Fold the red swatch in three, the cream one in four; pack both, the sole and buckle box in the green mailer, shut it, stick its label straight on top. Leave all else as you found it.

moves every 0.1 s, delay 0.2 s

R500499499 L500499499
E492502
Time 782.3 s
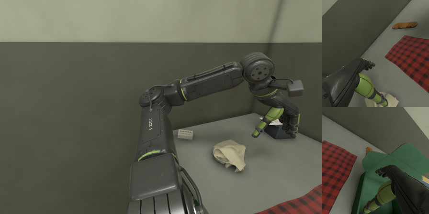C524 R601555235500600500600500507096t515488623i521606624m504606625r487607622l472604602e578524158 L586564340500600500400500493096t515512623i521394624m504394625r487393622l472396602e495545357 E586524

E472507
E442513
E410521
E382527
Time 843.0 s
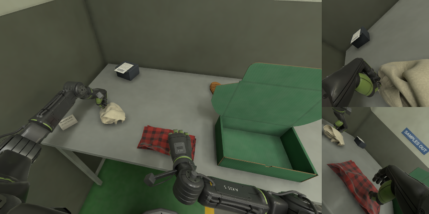C547 R514631320507587548488453587030t515524624i521569625m504570626r487570622l473572609e588614259 L420646388500600501471501404000t515469623i521455624m505458623r487453622l472451610e399594291 E512547

Lm500507496
L501494499t504466485i497518490m500506496
L501487499t504468486i498517491
L501476500t504470488i497516492m500505497
L501466500t503471488
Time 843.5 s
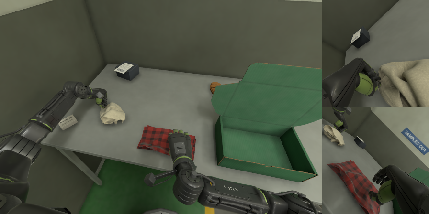C547 R514631320507587548488453587030t515525624i521569625m504570626r487570622l473572609e588614259 L420644388500600501471501404000t515467623i521453624m504457623r487453622l472451610e399594290 E512547

R500498499 L502460500t503472488i498516492
R500497499500500501500t500496500i500504500m500503500r500504500l500504500 L503458499t503473489m500505497
R498492501500501503500t500495500i500505500m500505500r500505500l500505500 L507456498501501500500
R496487503500502505500 L511452496
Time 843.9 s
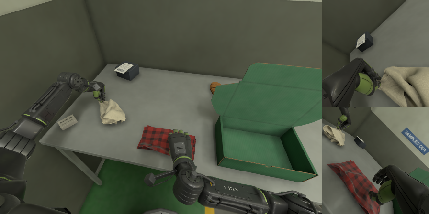C547 R514631320507587548488453587030t515524624i521569625m504570626r487570622l473572609e588614259 L421630388500600501472501404000t515467623i521453625m505456624r487453622l472451610e396589292 E512547

R493478506501503509500 L519448492501502500500t503474489i498516492
R491471508501504513500 L527448489502503500500
R493469509501505515500e489500509 L532448487502504501500
R497472508501506516500e493499506 L533450487502504501500
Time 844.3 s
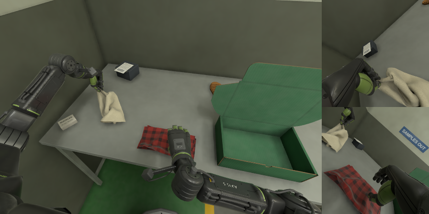C547 R511624322499588548496452587039t515520624i521574625m504574626r487574622l473576609e584615261 L427609386500600503469503405000t515466623i521453625m505456624r487453622l472451610e395583294 E512547

R503475508501506518500 L537452486503504501500
R509479507501506519500 L539454484503504501500i497515493
R517484506501506520500 L542457483503504501500
R523488506501507521500 L544459483503505501500
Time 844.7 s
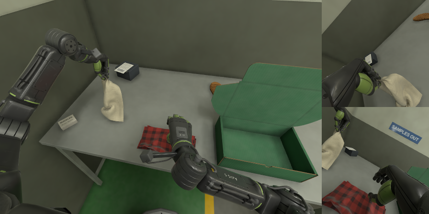C547 R510612327479584550519453586040t515520624i521574625m504575626r487575622l473577609e583615261 L444586380498600508463507407000t515466623i522453625m505456624r487453622l472451610e399578300 E512547

R529493505501508522500 L546462482503505502500
R535497504501508523500e527501470 L548465481503505502500
R540500503501508524500e531498464 L549467480504505501500
R544502502501508525500e530496459 L550468480504506501500
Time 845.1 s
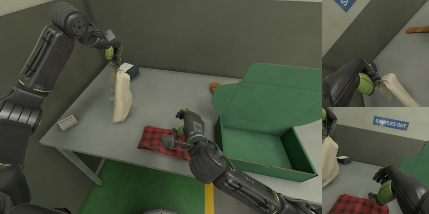C547 R521608330458573555543463582040t515520624i521574625m504575626r487575622l473577609e592616250 L464570373496599513456510411000t515466624i521453624m505456624r487453622l472451610e409572310 E512547

R545503502502508525500e527494458 L550469480504506502500
R544503502502508524500e523492461 L549469481504505502500
R542500502501508523500 L548467481503505501500e531470514
R538497502501508522500 L545466482503505501500e528463511
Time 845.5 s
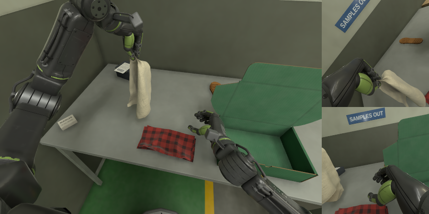C547 R539609332441552562563481575040t515520624i521574625m504575626r487575622l473577609e604614233 L485556365495598520449514415000t515466624i521453625m505456624r487453622l472451610e423564318 E512547

R528497502501506517500 L534472486503504501500e520470507
R517497501500504511500 L521481490502503500500e510477502
R508496501500502506500 L509488495e502484500
L501497498e501496500
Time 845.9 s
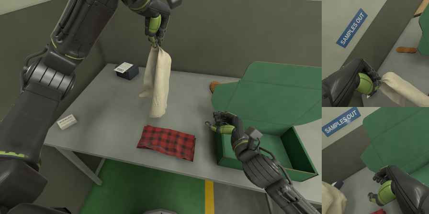C547 R552607333435535568572499569040t515520624i521574625m504575626r487575622l473577609e608611224 L501544359495597524443517419000t515466624i521453625m505456624r487453622l472451610e431550321 E512547

L499499499
hold
hold
hold
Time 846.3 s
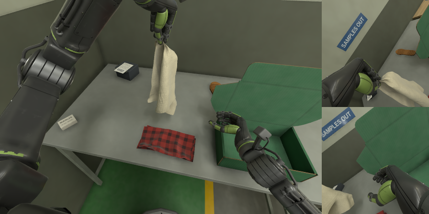C547 R553607333435534568572500569040t515520624i521574625m504575626r487575622l473577609e609611223 L502544359495597524443517420000t515466624i521453625m505456624r487453622l472451610e432549321 E512547

R498499499 L498499499
R497499499
L498500499
hold
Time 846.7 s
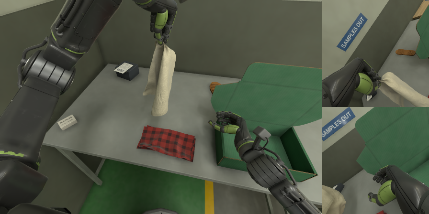C547 R552607333435534568572500569040t515520624i521574625m504575626r487575622l473577609e608611223 L501544359495597524443517420000t515466624i521453625m505456624r487453622l472451610e432549321 E512547

L499499499
hold
hold
hold
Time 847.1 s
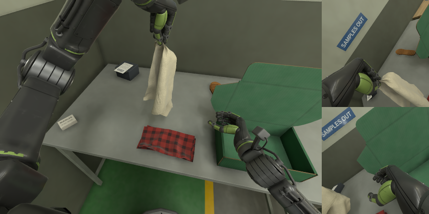C547 R552607333435534568572500569040t515520624i521574625m504575626r487575622l473577609e608611223 L501544359495597524443517420000t515466624i521453625m505456624r487453622l472451610e432549321 E512547

hold
hold
hold
hold
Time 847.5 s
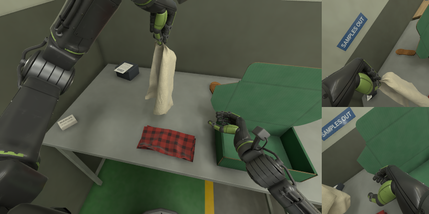C547 R552607333435534568572500569040t515520624i521574625m504575626r487575622l473577609e608611223 L501544359495597524443517420000t515466624i521453625m505456624r487453622l472451610e432549321 E512547

hold
hold
hold
hold
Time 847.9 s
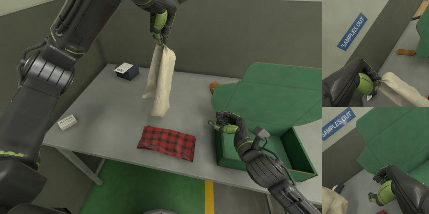C547 R552607333435534568572500569040t515520624i521574625m504575626r487575622l473577609e608611223 L501544359495597524443517420000t515466624i521453625m505456624r487453622l472451610e432549321 E512547

hold
hold
hold
hold
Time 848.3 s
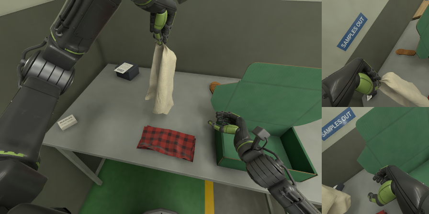C547 R552607333435534568572500569040t515520624i521574625m504575626r487575622l473577609e608611223 L501544359495597524443517420000t515466624i521453625m505456624r487453622l472451610e432549321 E512547

hold
hold
hold
hold
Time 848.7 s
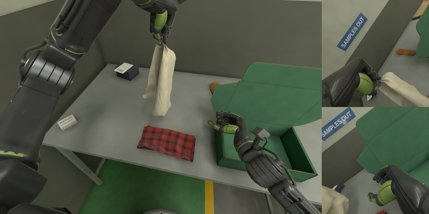C547 R552607333435534568572500569040t515520624i521574625m504575626r487575622l473577609e608611223 L501544359495597524443517420000t515466624i521453625m505456624r487453622l472451610e432549321 E512547

hold
hold
hold
hold
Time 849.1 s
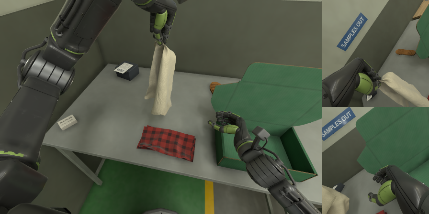C547 R552607333435534568572500569040t515520624i521574625m504575626r487575622l473577609e608611223 L501544359495597524443517420000t515466624i521453625m505456624r487453622l472451610e432549321 E512547

hold
hold
hold
hold
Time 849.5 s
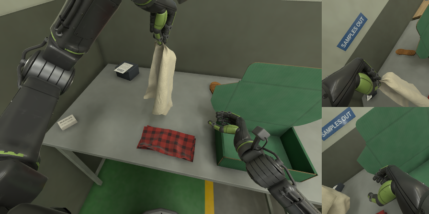C547 R552607333435534568572500569040t515520624i521574625m504575626r487575622l473577609e608611223 L501544359495597524443517420000t515466624i521453625m505456624r487453622l472451610e432549321 E512547

hold
hold
hold
hold
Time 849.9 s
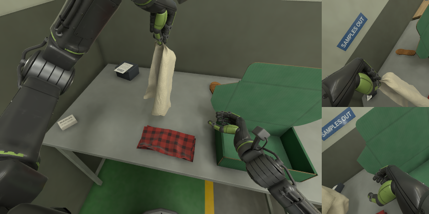C547 R552607333435534568572500569040t515520624i521574625m504575626r487575622l473577609e608611223 L501544359495597524443517420000t515466624i521453625m505456624r487453622l472451610e432549321 E512547

hold
hold
hold
hold
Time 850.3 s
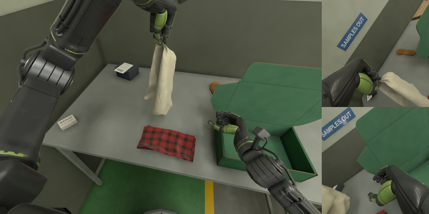C547 R552607333435534568572500569040t515520624i521574625m504575626r487575622l473577609e608611223 L501544359495597524443517420000t515466624i521453625m505456624r487453622l472451610e432549321 E512547

hold
hold
hold
R492496497501502501500 L499499499500495500500
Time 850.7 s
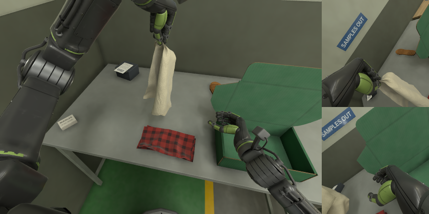C547 R552607333435534568572500569040t515520624i521574625m504575626r487575622l473577609e608611223 L501544359495597524443517420000t515466624i521453625m505456624r487453622l472451610e432549321 E512547

R483494496502504502500 L500498499500490500500e503490500
R470491493503506503500 L500498498500482500500e501476498
R460487491505508504500 L500498499500475500500e504468497
R455485490506509505500 L500499499500472500500e508463495
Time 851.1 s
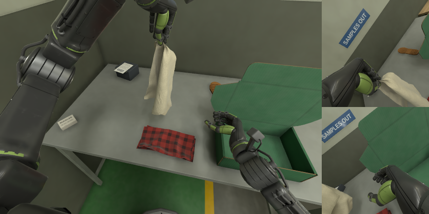C547 R543604331439529573577501564040t515520624i521574625m504575626r487575622l473577609e599618224 L501544359490597522461517409000t515466624i521453624m505456624r487453622l472451610e432544321 E512547

R455485490505509506500 L500498499501471500500e513463494
R454486490505509506500e434520504 L500499500500470500500e518464493
R455485491505509505500e446511510 L501498499500471500500e522466491
R454485491505509505500e449506511 L501498499500471500500e525468490
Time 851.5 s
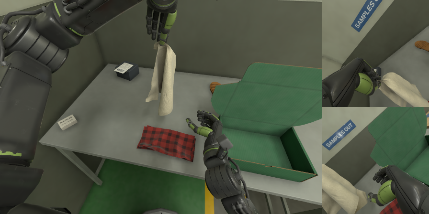C547 R526598328446520582584502554040t515520624i521574625m504575626r487575622l473577609e571630226 L501544359483597517498517401000t515466624i521453625m505456624r487453622l472451610e438528318 E512547

R458485491506509505500e449502506 L502498500500473500500e525472489
R468489492504507504500e461500502 L501499499501480500500
R480492495503504503500e480499507 L500498499501487500500
R490496497e495499507 L500498499500493500500
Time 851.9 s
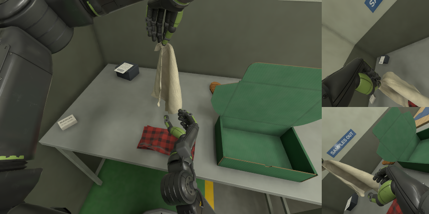C547 R507592324457510590590506542040t515520624i521574625m504575626r487575622l473577609e550632229 L501544359477597509538517409000t515466623i521453625m505456624r487453622l472451610e448517314 E512547

hold
hold
hold
hold
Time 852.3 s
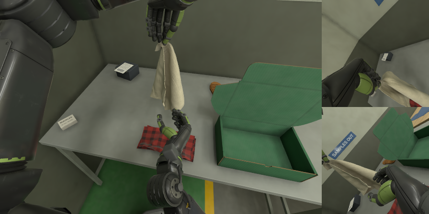C547 R505592324458508590591506542040t515520624i521574625m504575626r487575622l473577609e549631230 L501544359477597508541517411000t515466623i521453625m505456624r487453622l472451610e450515313 E512547

R500499499
L501500498
R501500499
hold
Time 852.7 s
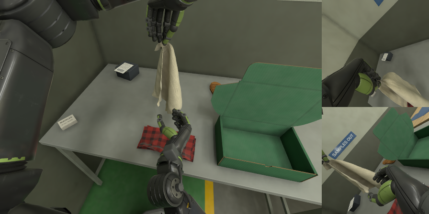C547 R505592324458508590591506542040t515520624i521574625m504575626r487575622l473577609e549631230 L502544359477597508541517411000t515466623i521453625m505456624r487453622l472451610e450515313 E512547

R501499499
hold
hold
hold
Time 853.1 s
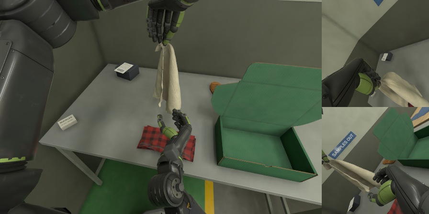C547 R506592324458508590591506542040t515520624i521574625m504575626r487575622l473577609e549631230 L502544359477597508541517411000t515466623i521453625m505456624r487453622l472451610e450515313 E512547

hold
hold
hold
hold
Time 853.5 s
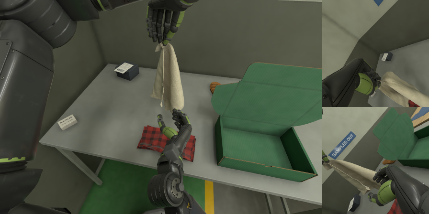C547 R506592324458508590591506542040t515520624i521574625m504575626r487575622l473577609e549631230 L502544359477597508541517410000t515466623i521453625m505456624r487453622l472451610e450515313 E512547

hold
hold
hold
hold
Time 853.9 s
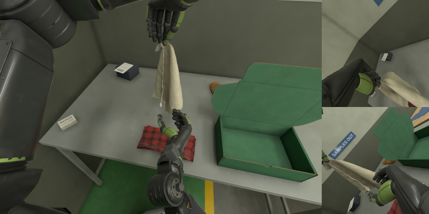C547 R506592324458508590591506542040t515520624i521574625m504575626r487575622l473577609e549631230 L502544359477597508541517411000t515466623i521453625m505456624r487453622l472451610e450515313 E512547

hold
hold
hold
hold
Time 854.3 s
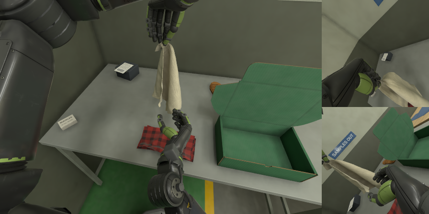C547 R506592324458508590591506542040t515520624i521574625m504575626r487575622l473577609e549631230 L502544359477597508541517411000t515466623i521453625m505456624r487453622l472451610e450515313 E512547

hold
hold
hold
hold
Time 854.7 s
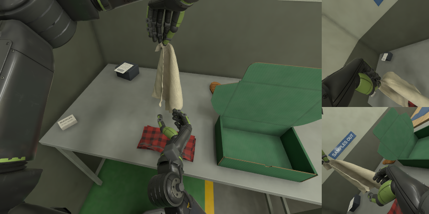C547 R506592324458508590591506542040t515520624i521574625m504575626r487575622l473577609e549631230 L502544359477597508541517411000t515466623i521453625m505456624r487453622l472451610e450515313 E512547

hold
hold
hold
hold
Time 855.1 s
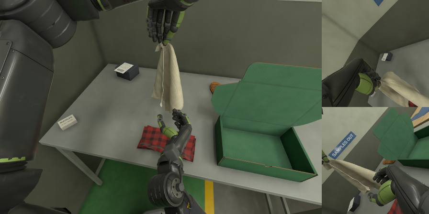C547 R506592324458508590591506542040t515520624i521574625m504575626r487575622l473577609e549631230 L502544359477597508541517411000t515466623i521453625m505456624r487453622l472451610e450515313 E512547

hold
hold
hold
R498501504499500501500e500499506
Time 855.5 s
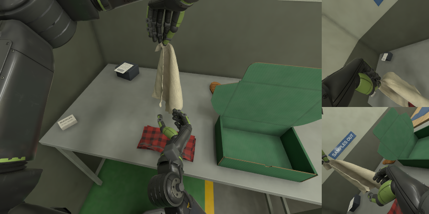C547 R506592324458508590591506542040t515520624i521574625m504575626r487575622l473577609e549631230 L502544359477597508541517411000t515466623i521453625m505456624r487453622l472451610e450515313 E512547

R496503509499500502500e500498514
R494504516499501504500e500497522
R492505521498501505500e500495527
R493503522498500503500e503493529
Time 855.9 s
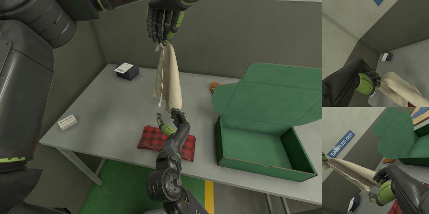C547 R504593329458508590591509541040t515520624i521574625m504575626r487575622l473577609e549631236 L502544359477597508541517411000t515466623i521453625m505456624r487453622l472451610e450515313 E512547

R494502520e507492528
R496501519500500501500e508491528
R497500517e508491526
R497500513e506492521
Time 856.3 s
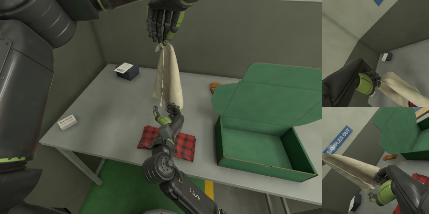C547 R501595338458508590590513541040t515520624i521574625m504575626r487575622l473577609e551627248 L502544359477597508541517410000t515466623i521453625m505456624r487453622l472451610e450515313 E512547

R498499509e505494514
Re503496508
hold
hold
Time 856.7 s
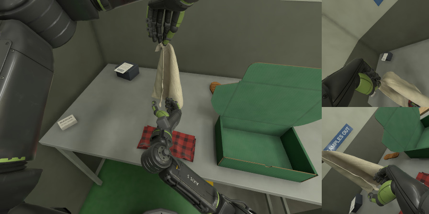C547 R500595343458508590590513541040t515520624i521574625m504575626r487575622l473577609e553625255 L502544359477597508541517410000t515466623i521453625m505456624r487453622l472451610e450515313 E512547

hold
hold
hold
hold
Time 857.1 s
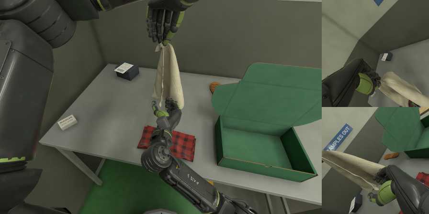C547 R500595343458508590590513541040t515520624i521574625m504575626r487575622l473577609e553625255 L502544359477597508541517411000t515466623i521453625m505456624r487453622l472451610e450515313 E512547

hold
hold
hold
hold
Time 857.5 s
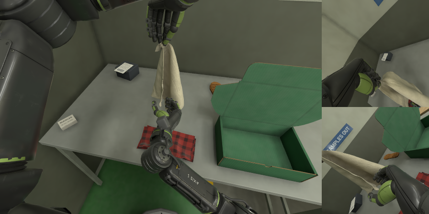C547 R500595343458508590590513541040t515520624i521574625m504575626r487575622l473577609e553625255 L502544359477597508541517411000t515466623i521453625m505456624r487453622l472451610e450515313 E512547

hold
hold
hold
hold
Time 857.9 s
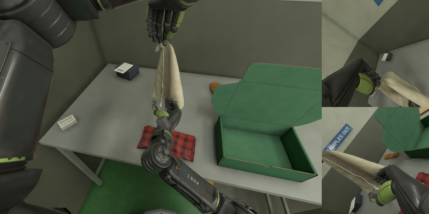C547 R500595343458508590590513541040t515520624i521574625m504575626r487575622l473577609e553625255 L502544359477597508541517411000t515466623i521453625m505456624r487453622l472451610e450515313 E512547

Rt500505500i500495500m500494500r500494500l500495500
hold
Ri500495500m500494500r500494500l500495500
Rt500504500i500495500m500494500r500494500l500495500
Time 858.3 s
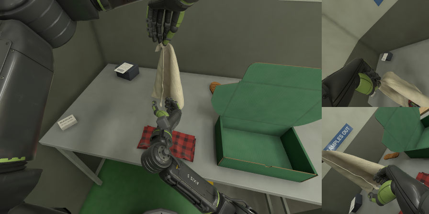C547 R500595343458508590590513541032t515523624i521571625m504570626r487570622l473573609e553625255 L502544359477597508541517410000t515466623i521453625m505456624r487453622l472451610e450515313 E512547

Ri500495500m500494500r500494500l500495500
Rt500503500i500495500m500494499r500494500l500495500
Rt500504500i500495500m500494499r500494500l500495500
Rt500504500i500495500m500495500r500494500l500495500
